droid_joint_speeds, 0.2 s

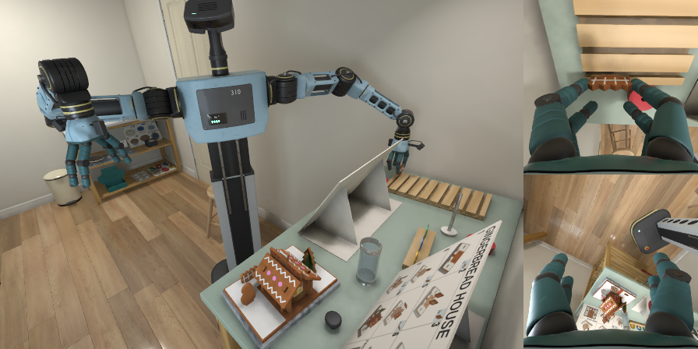R joints 111 81 -88 115 103 -110 -114, 383 -359 363, 0 0 -100, -86 50 0, 112, tips 19 -66 131, 19 66 131, -19 66 131, -19 -66 131. L joints 82 104 -121 62 -67 57 -109, 175 725 67, 0 0 -100, 50 -86 0, 52, tips 19 33 131, 19 -35 131, -19 -28 131, -19 27 131. Torso joints 812. Base. Camera 1040 -96 606, -87 19 -45, 25 96 -8

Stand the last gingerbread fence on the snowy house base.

[0.00, 0.00, 0.00, 0.00, 0.00, 0.00, 0.00, 0.00, 0.000, 0.000, 0.000, 0.000, 0.000, 0.000, 0.000, 0.000, 0.000, 0.000, 0.000, 0.000, 0.00, 0.01, 0.03, 0.01, -0.02, 0.02, 0.01, 0.67, 0.000, 0.000, 0.000, 0.000, 0.005, -0.003, 0.000, 0.004, -0.002, 0.000, -0.004, -0.001, 0.000, 0.000, 0.000, 0.00]
